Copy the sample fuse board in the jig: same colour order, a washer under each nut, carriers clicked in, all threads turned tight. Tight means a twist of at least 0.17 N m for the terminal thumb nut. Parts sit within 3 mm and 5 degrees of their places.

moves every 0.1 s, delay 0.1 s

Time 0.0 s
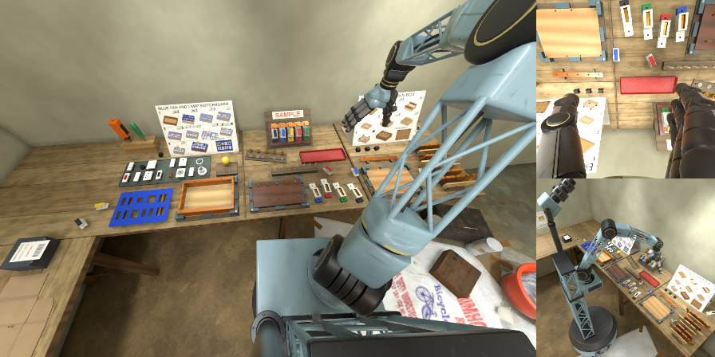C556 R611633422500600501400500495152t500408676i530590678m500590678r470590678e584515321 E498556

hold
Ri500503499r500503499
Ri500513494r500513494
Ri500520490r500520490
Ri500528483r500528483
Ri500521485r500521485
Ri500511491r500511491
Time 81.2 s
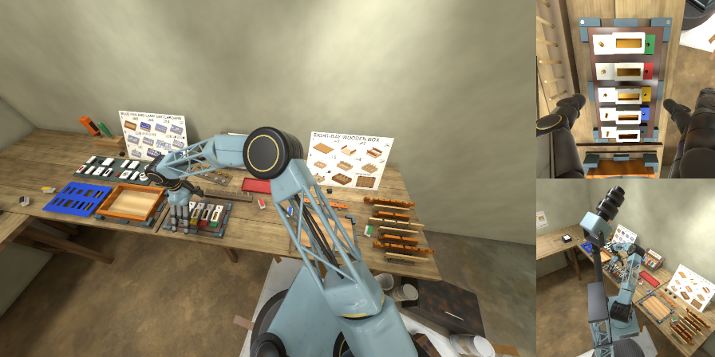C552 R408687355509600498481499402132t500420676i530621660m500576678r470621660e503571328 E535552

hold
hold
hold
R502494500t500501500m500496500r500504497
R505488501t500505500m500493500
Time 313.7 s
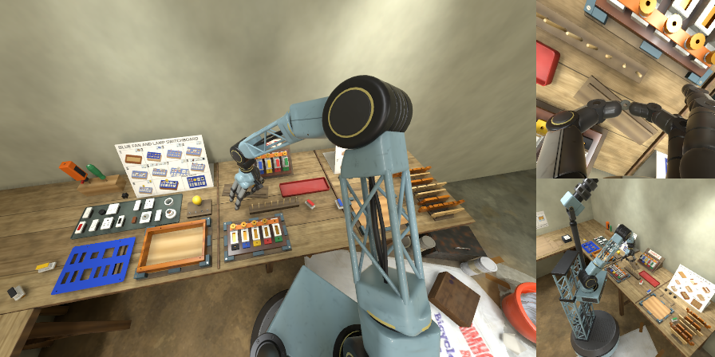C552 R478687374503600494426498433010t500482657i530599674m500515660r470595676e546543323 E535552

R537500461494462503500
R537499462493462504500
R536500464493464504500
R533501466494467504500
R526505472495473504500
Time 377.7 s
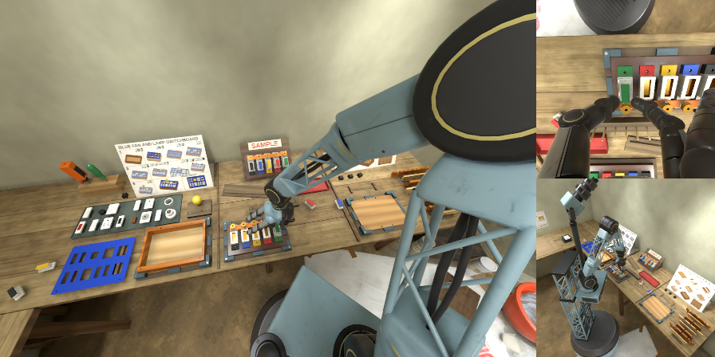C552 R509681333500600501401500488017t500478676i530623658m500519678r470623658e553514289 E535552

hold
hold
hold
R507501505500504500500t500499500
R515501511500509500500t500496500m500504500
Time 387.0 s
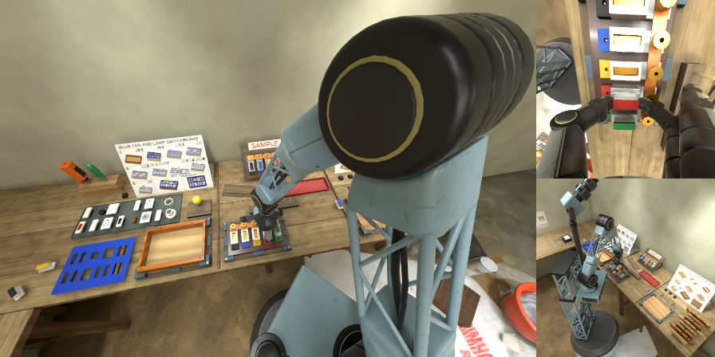C552 R496690330498600500482499598035t500470675i530602674m500528678r470602674e531518289 E535552

R500508499
R500509500
R501509500
R500510499
R500511499
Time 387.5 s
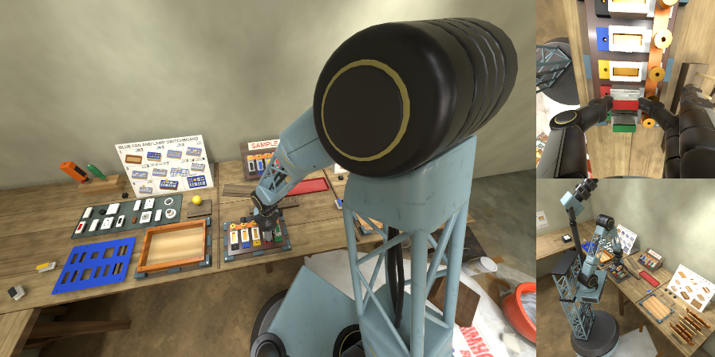C552 R496692331498600501482499598035t500470675i530602674m500528677r470602674e530519291 E535552

R500500500500500500500
R500500500499500500500m500460483
hold
hold
hold
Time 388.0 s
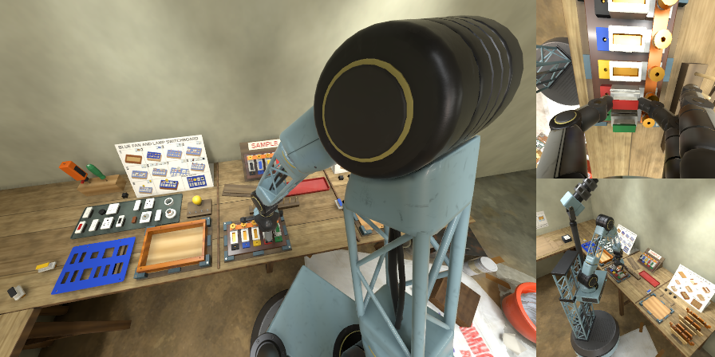C552 R496691331498600501482498598035t500469675i530602674m500528677r470602674e530518290 E535552

hold
R501500500500500500500
hold
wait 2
R501500500500500500500
hold
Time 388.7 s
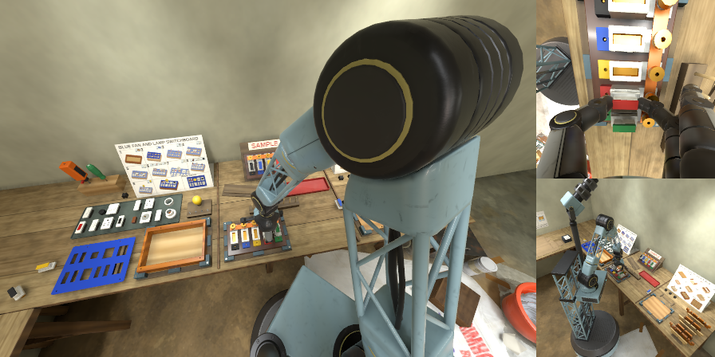C552 R496691330498600502482498598035t500469675i530602674m500528678r470602674e530518290 E535552

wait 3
Rt500514496i500503498m500479493r500503498
Rt500501500i500501500m500499500r500501500
Rt500499500m500501500
hold
Rt500500499m500501500
Rt500499500m500501500
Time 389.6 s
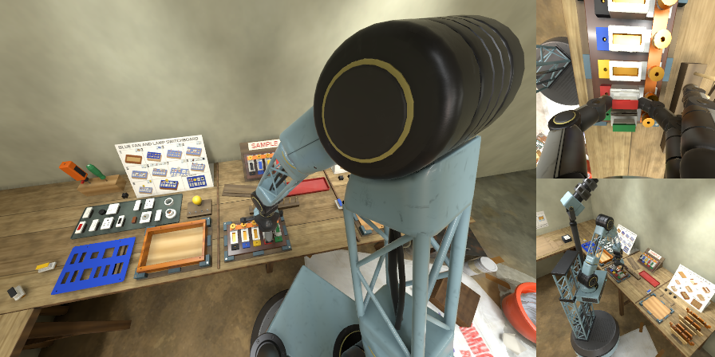C552 R496691331498600502482498598040t500467676i530602674m500530678r470602674e530518290 E535552

Rt500497500i500504498m500505500r500504498
Rt500497500m500506500
Rt500497500m500506500
Rt500499500m500507501
R500496500499500500500t500501500
R500488500m500507501
R500481499499500499500
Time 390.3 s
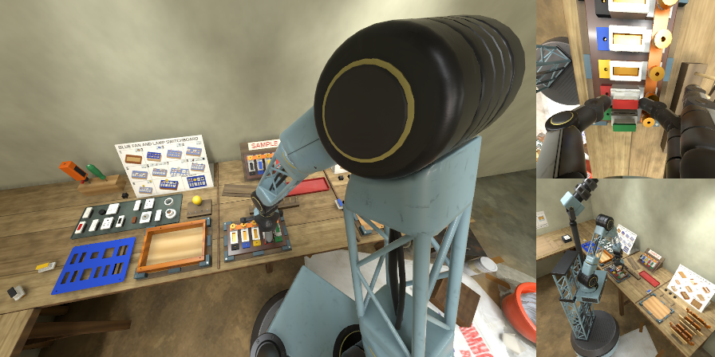C552 R496690330498600501482499598048t500464675i530604673m500536678r470604673e531517288 E535552

R500478498i500509494m500499500r500509494
R500481499t500499500i500511493m500497500r500511493
R501488500i500516488r500516488
R501495501i500511491r500511491
R501499500i500506495r500506495
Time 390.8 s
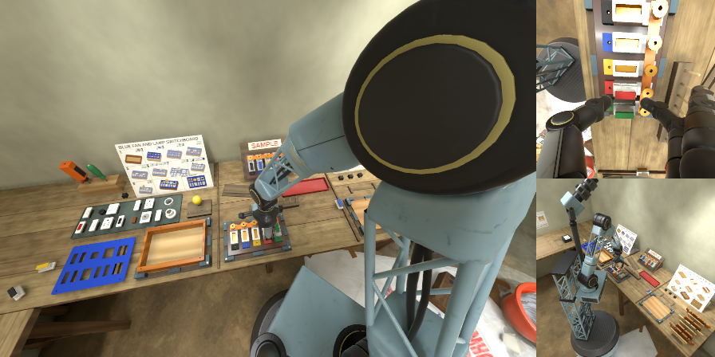C552 R496681330499600501482499598048t500464675i530613667m500535678r470613666e534513282 E535552

Ri500505496r500505496
hold
hold
R509500503t500497500i500505495m500503500r500505495
R519500507
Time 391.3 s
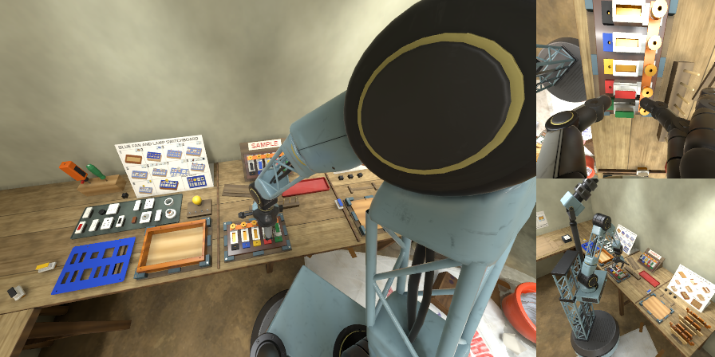C552 R496681330499600500482499598048t500464675i530621660m500535678r470621660e534513282 E535552

R535501514i500504496r500504496
R548502520m500501500
R557502523
R560502524
R560502524i500505496r500505496
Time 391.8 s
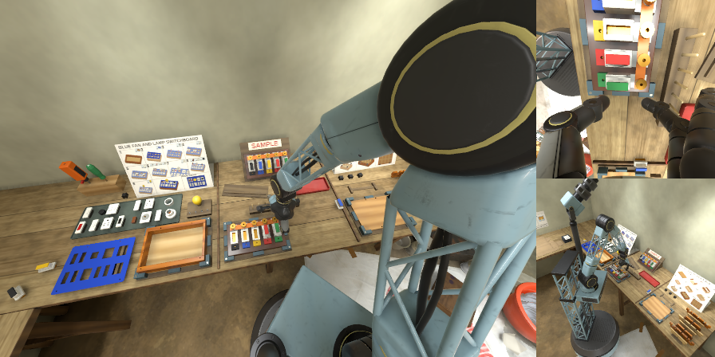C552 R516682339499600500482499598053t500461675i530621660m500537678r470621660e545513286 E535552

R559503525
R559503525500499499500i500503497r500503497
R560502524
R560502525
R560502524
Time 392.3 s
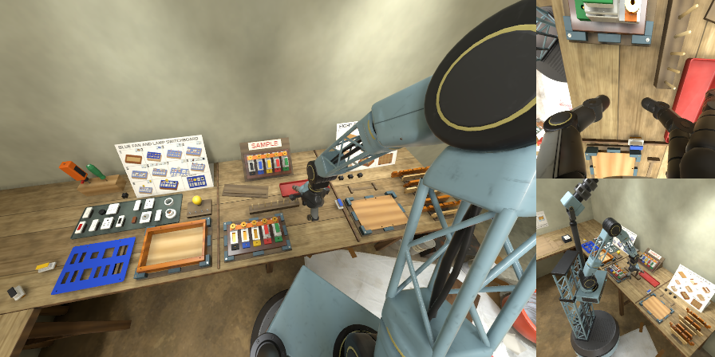C552 R550683354499600500481500598053t500461675i530625657m500537678r470625657e565517294 E535552

R560502525
R560503525
R558503524
R554503522
R544503518
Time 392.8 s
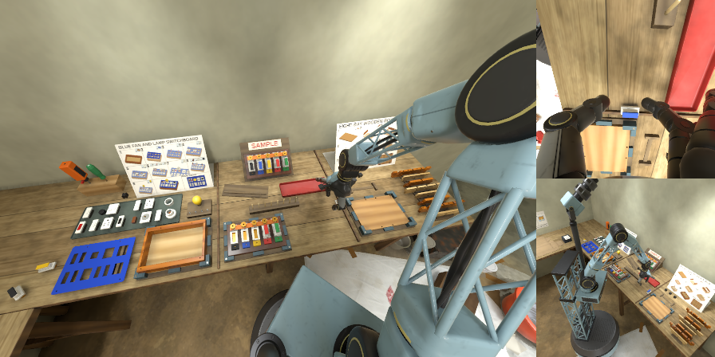C552 R579684367499600500481500598053t500461675i530625656m500537678r470625656e579522299 E535552

R532506513500499500500
R518512507
R509516503
R503512500
R501507499
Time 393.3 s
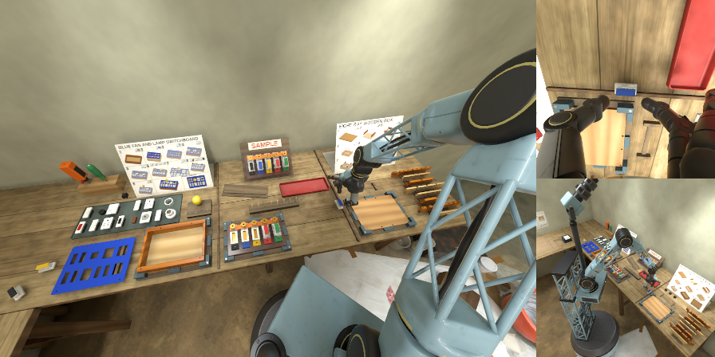C552 R594690373499600499480501598053t500461675i530625656m500537678r470625656e588528305 E535552

R501503499
hold
hold
hold
hold
R501510500500501499500
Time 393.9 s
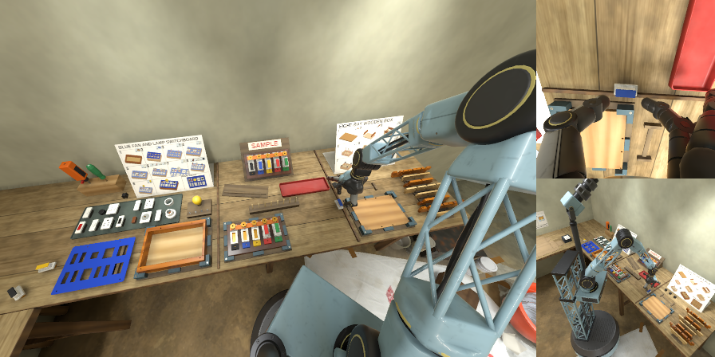C552 R594691373500600500480500598053t500461675i530625656m500537678r470625656e588529305 E535552

R501518500501502499500t500501501m500499500
R500522500t500502500i500499501m500496499r500499501
R501519500t500501500m500499500
R501514499t500502500m500497500
R501509500t500506499i500496503m500492499r500496503
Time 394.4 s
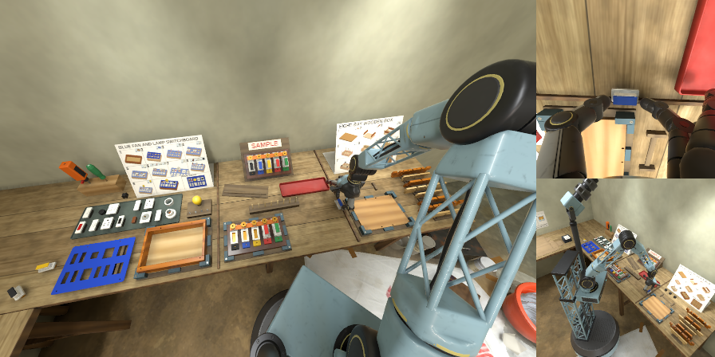C552 R594699374500600500481500598050t500462676i530624657m500536678r470624657e588533310 E535552

R500504500t500501500i500501500m500499500r500501500
R501502499
R501501499
Rt500501500m500499500
Rt500505500m500494500
Rt500508500m500491500
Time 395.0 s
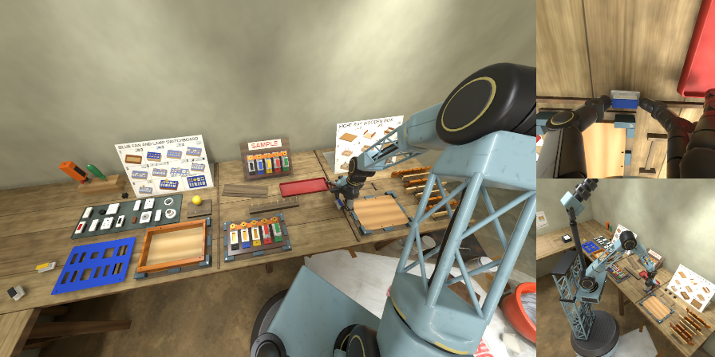C552 R594701374501600501481500598045t500464676i530624657m500533678r470624657e588534312 E535552

Rt500511500m500490500
Rt500504499i500499501m500494498r500499501
Rt500513496i500495505m500479492r500495504
Rt500522491i500493506m500464484r500493506
Rt500525490i500493506m500462483r500492506
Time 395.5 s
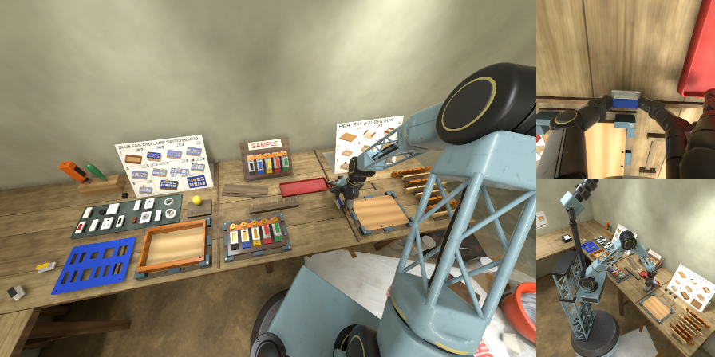C552 R594701374501600501481500598037t500468676i530624658m500529678r470623658e588534312 E535552

Rt500527490i500492506m500460482r500492506
R501497499t500525491i500492506r500492506
R501494499i500492506r500492505
R500488499i500492505r500492505
R500482500i500492505r500492505
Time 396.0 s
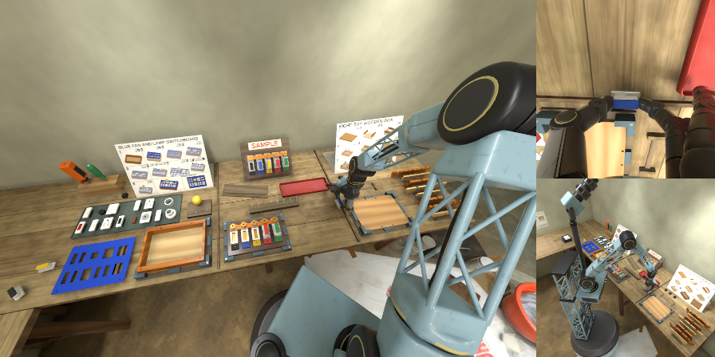C552 R594700373501600501481500598036t500470675i530612668m500529678r470611667e588534311 E535552

R501477500r500492505
R501475500i500494503r500492504
R501477500r500492504
R501482500i500496502r500494503
R501489500i500495502r500496502
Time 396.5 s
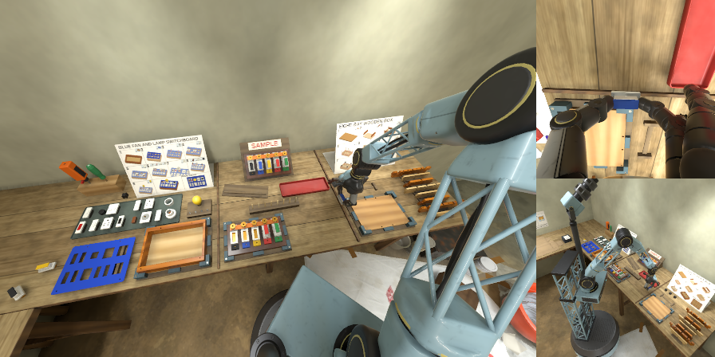C552 R594688374501600501481499598036t500470675i530601674m500529678r470598675e586526303 E535552

R501494500
R501497499
Ri500498501
hold
hold
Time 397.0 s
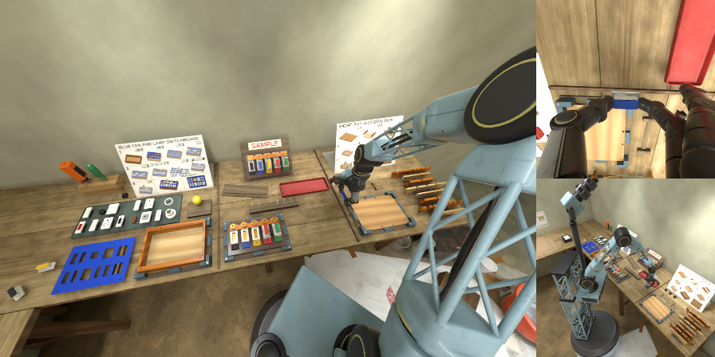C552 R594685374501600501481500598036t500470675i530596676m500529678r470595676e586525302 E535552

R500492500
R498483499
R490478495
R480479491
R464484486
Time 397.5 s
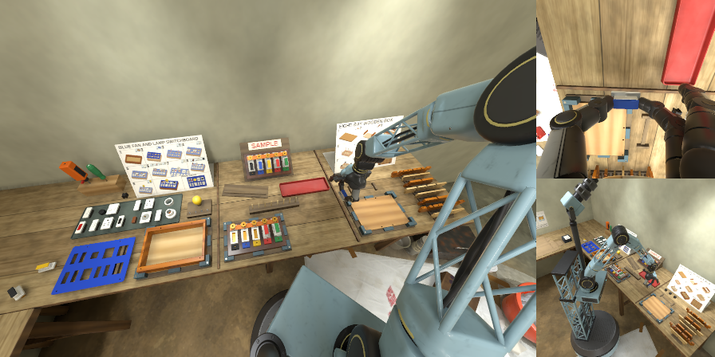C552 R590678372501600501481499598036t500470675i530595676m500529678r470595676e584522298 E535552

R450490481
R443495478
R441498477
R441500477
R441500477
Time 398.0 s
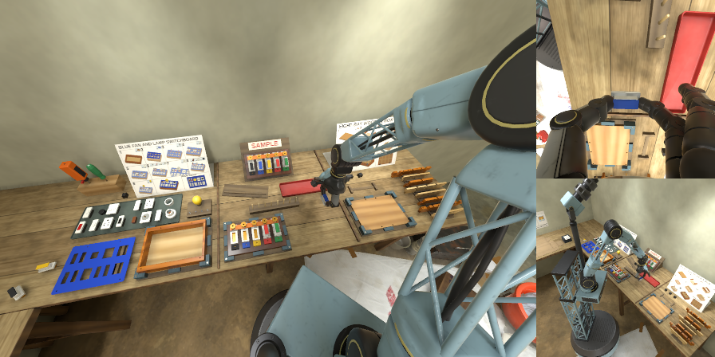C552 R559674360501600501481499598035t500470675i530595676m500529678r470595676e567514289 E535552

R441499477
R441500476
R441500477
R441500477
R441500477
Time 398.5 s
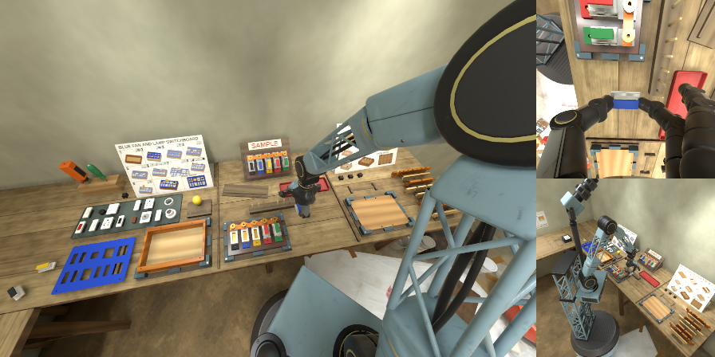C552 R527674348501600501482499598035t500470675i530595676m500529678r470595676e552511284 E535552

R441500476
R441499477
R441499477
R441500477
R442501477
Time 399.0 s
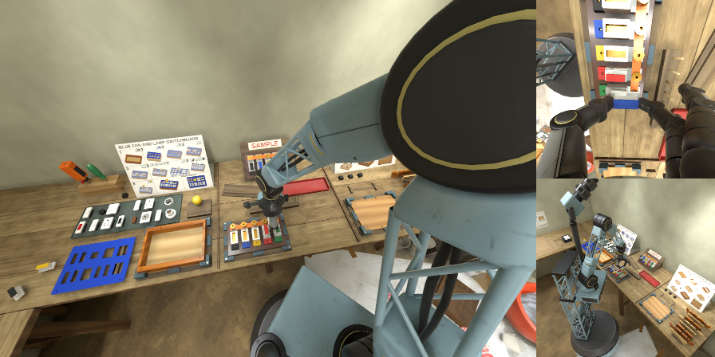C552 R495674335501600501482499598035t500470675i530595676m500529678r470595676e538512281 E535552

R447501479
R454503482
R466510486
R478518491
R490522496
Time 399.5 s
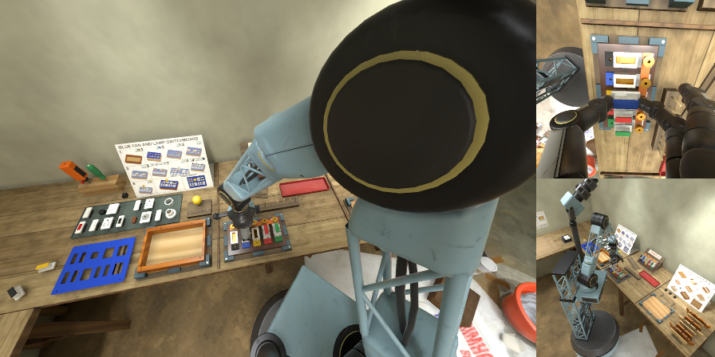C552 R474677326501600500481500598035t500470675i530595676m500529678r470595676e527514281 E535552

R498521498
R501514499
R501507499
R501503500
hold
